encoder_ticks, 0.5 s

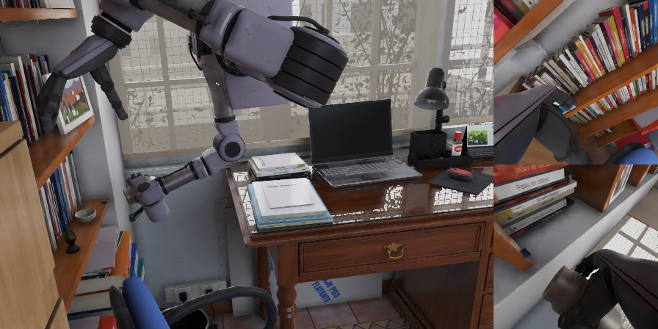R joints -12 1 83 82 80 -82, 313 -451 856, 5 -85 -52, 28 -49 83, 66, tips 15 5 125, 24 85 126, 5 86 126, -14 86 122, -36 84 109. L joints 29 88 125 -96 85 -145, 381 348 1328, 0 0 -100, -100 0 0, 96, tips 15 12 123, 26 -105 124, 5 -106 125, -16 -106 122, -40 -102 103. Torso joints 743. Base. Camera 320 1127 1490, -25 -91 -34, -96 29 -5
1912,2056,2992,2983,2962,1111,66,15,5,125,24,85,126,5,86,126,-14,86,122,-36,84,109,2378,3049,3473,953,3010,403,96,15,12,123,26,-105,124,5,-106,125,-16,-106,122,-40,-102,103,743,0,0,2048

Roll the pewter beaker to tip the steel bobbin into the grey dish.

1989,2103,3030,3262,3066,1047,51,15,36,121,23,71,125,5,76,124,-13,80,121,-40,82,109,2380,3046,3473,952,3013,403,96,15,12,123,26,-105,124,5,-106,125,-16,-106,122,-40,-102,103,743,0,0,2048
